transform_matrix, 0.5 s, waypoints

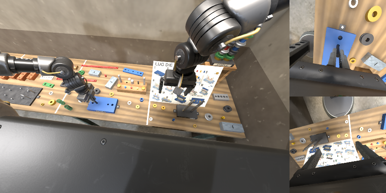R 375 -96 298, 0 0 -100, 0 100 0, 110. L 381 396 89, 0 0 -100, 100 1 0, 11. Base. Camera 115 8 699, 48 6 -88, 12 -99 0
right matrix: -1.000 0.001 -0.001 0.375 0.001 1.000 0.000 -0.096 0.001 0.000 -1.000 0.298; gripper: 0.110
left matrix: -0.007 1.000 0.000 0.381 1.000 0.007 -0.003 0.396 -0.003 0.000 -1.000 0.089; gripper: 0.011
base: 0.000 0.000 0.000

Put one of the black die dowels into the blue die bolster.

right matrix: -1.000 0.001 0.000 0.375 0.001 1.000 0.000 -0.096 0.000 0.000 -1.000 0.299
left matrix: -0.008 1.000 0.001 0.383 1.000 0.008 -0.004 0.397 -0.004 0.001 -1.000 0.085; gripper: 0.001
